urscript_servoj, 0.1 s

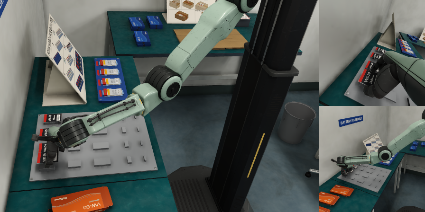R joints -28 44 43 -41 -90 126, 751 177 49, 35 0 -94, -1 -100 0, 31, tips 20 21 148, 20 90 150, 8 53 80, -13 50 72. Torso joints 672. Base. Camera 628 1054 911, -23 -77 -59, -97 21 9
servoj([-0.4812, 0.7688, 0.7433, -0.7227, -1.5640, 2.2037])
rq_move(186)
set_thumb([0.020, 0.021, 0.148])
set_index([0.020, 0.090, 0.150])
set_middle([0.008, 0.053, 0.080])
set_ring([-0.013, 0.050, 0.072])
set_torso([0.672])
set_base([0.000, 0.000, 0.0000])

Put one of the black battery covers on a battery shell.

servoj([-0.4672, 0.6712, 0.9496, -0.7267, -1.6379, 2.1215])
rq_move(219)
set_thumb([0.020, 0.027, 0.148])
set_index([0.020, 0.084, 0.149])
set_ring([-0.013, 0.049, 0.072])
set_base([0.000, 0.000, 0.0005])
